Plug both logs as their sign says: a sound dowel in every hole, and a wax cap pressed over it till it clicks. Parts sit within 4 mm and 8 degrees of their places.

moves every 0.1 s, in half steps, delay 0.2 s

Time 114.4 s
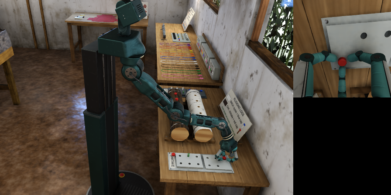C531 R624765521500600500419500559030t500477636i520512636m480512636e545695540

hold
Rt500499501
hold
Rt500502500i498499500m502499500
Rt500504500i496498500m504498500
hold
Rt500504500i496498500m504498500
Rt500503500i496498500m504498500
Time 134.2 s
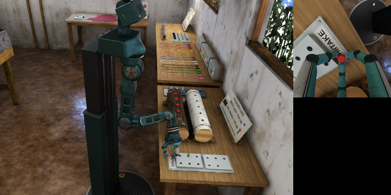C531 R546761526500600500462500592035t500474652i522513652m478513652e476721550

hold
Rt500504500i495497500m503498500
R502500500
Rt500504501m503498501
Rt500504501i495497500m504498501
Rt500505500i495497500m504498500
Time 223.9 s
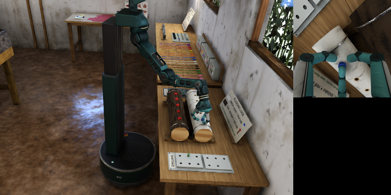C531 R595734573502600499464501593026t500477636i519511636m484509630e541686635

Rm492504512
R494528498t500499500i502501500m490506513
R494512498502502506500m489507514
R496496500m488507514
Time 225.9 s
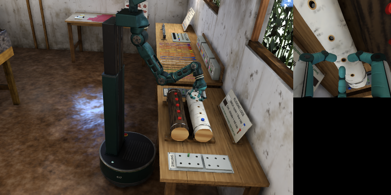C531 R599728635500600500445500583032t500476636i521512636m479512636e536707667

R509500606502480500500
R509500606502480500500
R509500606502482500500
R509502606500482502500
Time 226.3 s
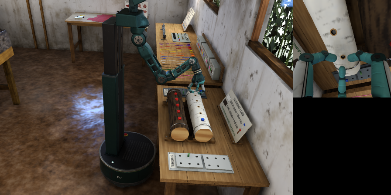C531 R600729658500600500434501575032t500476636i521512636m479512636e535709677

R509500604500480500500
R509500604502480500500
R509508604502480500500
R509520602500482500500
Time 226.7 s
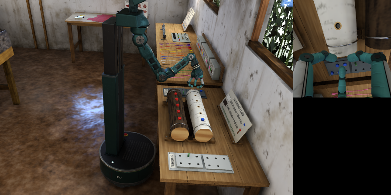C531 R602729681500600499424501565032t500476636i521512636m479512636e535709687

R508542590500486500500
R506564576502488500500
R505586556502492500500
R503594536502496498500
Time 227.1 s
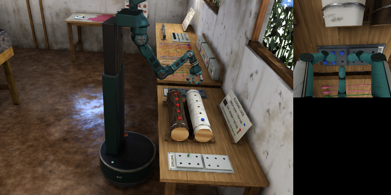C531 R603733702500600499416500555032t500476636i521512636m479512636e534709696

R501592520
R500582508
R500562504
R500542502500502500500
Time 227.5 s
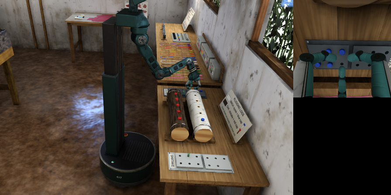C531 R604752711500600500414500551032t500476636i521512636m479512636e529711698

R500530500
R500526498
R500516498
hold
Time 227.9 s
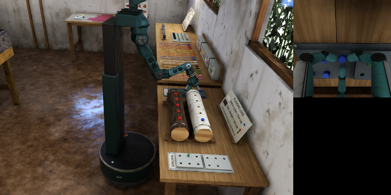C531 R604763712500600500414500552032t500476636i521512636m479512636e528712697

hold
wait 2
Rt500503500i496498500m504498500
hold
Rt500503500m504498500
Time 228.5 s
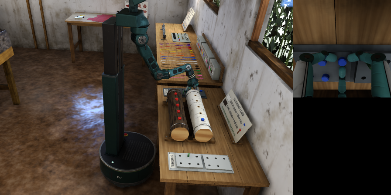C531 R604765712500600500415500552032t500476636i521512636m479512636e528712697

Rt500503500i496498500m504498500
Rt500503500i496498500m504498500
Rt500504500m504498500
Rt500504500i500500501m500500501
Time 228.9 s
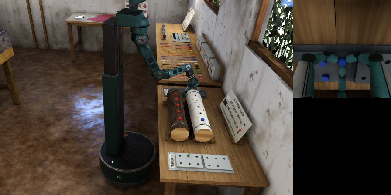C531 R604765712500600500415500552022t500480636i516509636m484509636e528712697

Rt500500499i498499499m502499499
Rt500502498i494496496m506497496
Rt500505496i490494493m510494493
R500490500t500507496i490494493m510494493
R500472500t500506496
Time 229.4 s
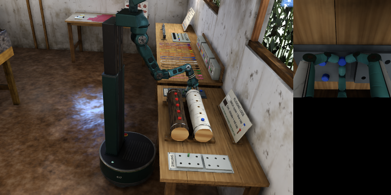C531 R604765712500600500415500552019t500482636i515509636m485509636e528712697

R500446498500498500500
R500420496
R500404490500498500500
R500400482
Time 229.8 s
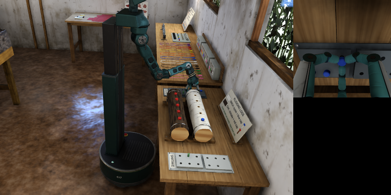C531 R604759712500600500414500551017t500483635i514508636m486508636e528712697

R499404466500502500500
R497410448500508500500
R494430428500512502500
R494454410500514502500
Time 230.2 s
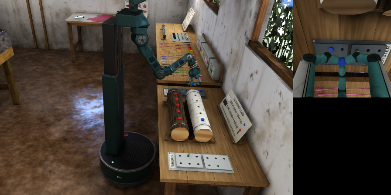C531 R604738707501600500414501551017t500483635i514508636m486508636e532709697

R495476400500516502500
R495492398500518500500
R493500396500518500500
R493500394498518500500
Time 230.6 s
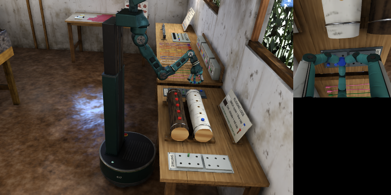C531 R603727689500600500420500560017t500483635i514508636m486508636e536708691

R493500394498518500500
R493500394498518500500
R493500394500518500500
R495500396500518500500
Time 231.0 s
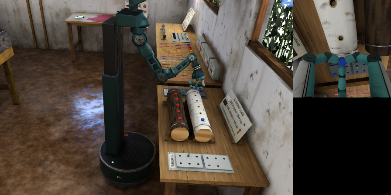C531 R602727667500600500429500570017t500483635i514508636m486508636e536709681

R495500396498516500500
R493500396498516500500
R493500396500516500500
R493500396500514500500
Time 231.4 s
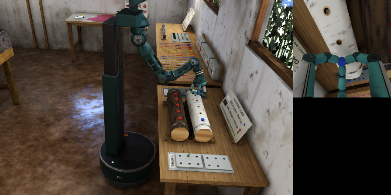C531 R601727644500600500438500579017t500483635i514508636m486508636e537707671

R493498394498514500500
R493498394498514500500
R495500398498512500500
R494504404498510498500
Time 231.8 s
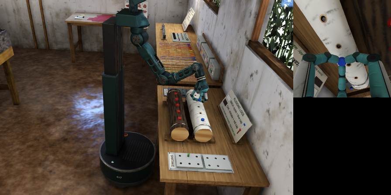C531 R599727621500600501448499585017t500483635i514508636m486508636e539703660

R494510422498508498500
R495516446
R499514472500502500500
R500506490
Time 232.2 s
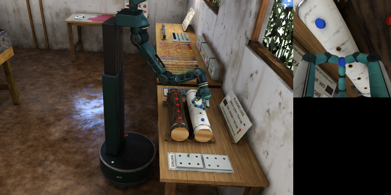C531 R598728601500600500454500589017t500483635i514508636m486508636e540698650

hold
hold
hold
hold
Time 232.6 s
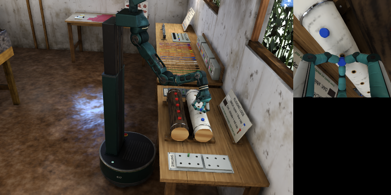C531 R598730597500600501455500589017t500483635i514508636m486508636e540697648

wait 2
R500506502
R500512502
R500516502
R502518500
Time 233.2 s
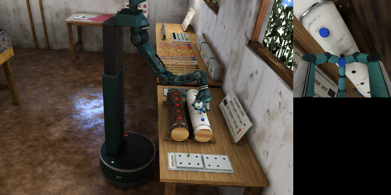C531 R598730597500600500455500589017t500483635i514508636m486508636e540697648

R502518500
R500514500
R500512500
R500508500
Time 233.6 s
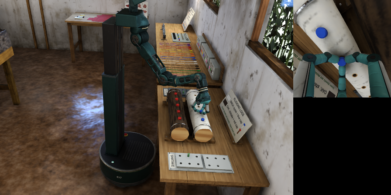C531 R598734597500600500455500589017t500483635i514508636m486508636e539698648

R500504500
hold
hold
Rt500502499i495497497m505497497
Rt500500501i499500500m501500500
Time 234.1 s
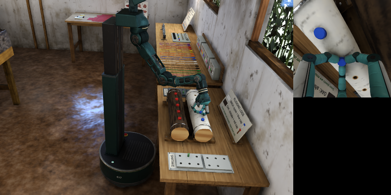C531 R598736597500600500455500589017t500483635i514508635m486508636e539698649

Rt500499500i501500500m499500500
Rt500498500i501501500m499501500
Ri502501500m498501500
Rt500497500i502501500m498501500
Rt500497500i503502500m497502500
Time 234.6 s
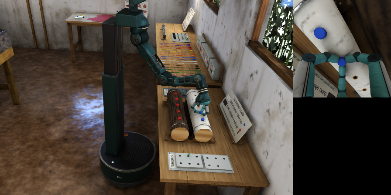C531 R598736597500600500455500589020t500481636i515509636m484509636e539698649

Rt500497500m497502500
hold
hold
R500494500m500500501
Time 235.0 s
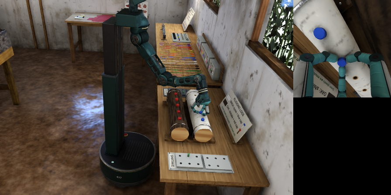C531 R598736597500600500455500589026t500478635i518510636m482510636e539698649

R500484502m501500500
R498476498t500501500m500500501
R494476492m499500500
R488484482t500500501i501500501
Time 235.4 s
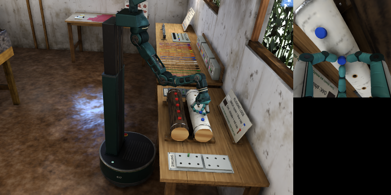C531 R598734597500600500455500589028t500477636i519511636m481511636e539698649

R485494478
R487504480
R494514488
R498528496
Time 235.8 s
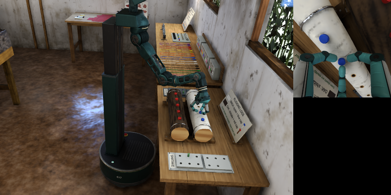C531 R596731594500600500455500589028t500477636i519511636m481511636e539697647

R500540500
R498542502m498501503
R496538500
Rm495503510
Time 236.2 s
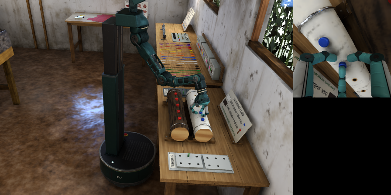C531 R596734593502600500455501589026t500477636i519511637m484509630e538697646

R494532496m493504511
Rm492504513
R494520496t500499500i501501500m490506514
R494502496500502506500m489506515
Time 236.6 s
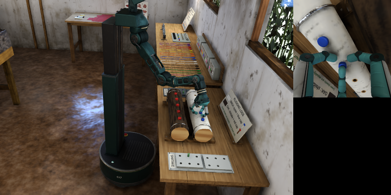C531 R596735593502600500455501589026t500477637i519511637m484509629e538698646

R496488504m488507514
R502480518m489507511
R507478546498498502500m490506507
R514482576498494502500m494504502
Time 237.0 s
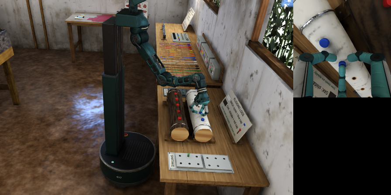C531 R595732593501600501456500590031t500476637i520512637m479512640e538697646

R518488596498490500500m504498495
R519496605500488500500m507496492
R517502606502488502500m507496493
R517502606502488502500
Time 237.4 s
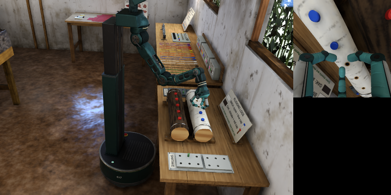C531 R598729610501600499451501587035t500476637i520512637m474515642e539701653

R519500607500488500500
R519500609500486500500
R519500607502484500500
R519500607502484500500
